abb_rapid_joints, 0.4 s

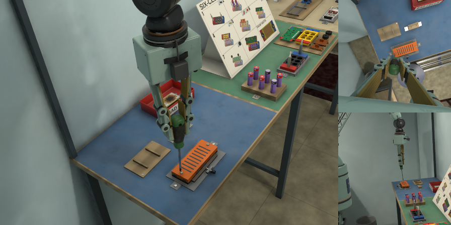R joints -11 31 127 0 23 37, 606 115 201, -2 0 -100, -44 -90 1, 30. Torso joints 220. Base. Camera 186 601 771, 52 -58 -63, -78 -61 -8
MoveAbsJ [-11.2,31.4,126.9,0.4,22.8,36.8], vmax, fine, tool0;
g_MoveTo 30.1;
Set_torso [220.2];
Set_base [0.0,0.0,0.0];

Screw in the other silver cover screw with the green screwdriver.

MoveAbsJ [-11.5,31.4,126.9,-1.4,23.0,0.2], vmax, fine, tool0;
g_MoveTo 0.0;
Set_base [0.1,-0.1,0.0];
